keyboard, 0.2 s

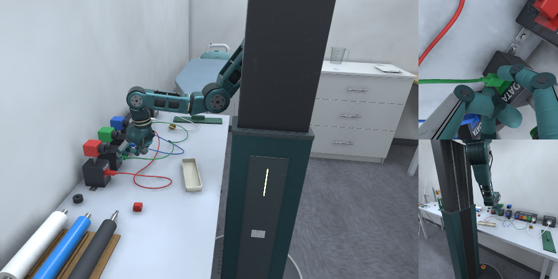R -287 546 929, -52 85 9, -84 -52 11, 33, tips 0 29 106, 20 11 152, -19 11 153. Base. Camera 596, 2 45 89, 100 -4 0

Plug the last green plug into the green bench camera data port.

> d5 r5 s1 x1
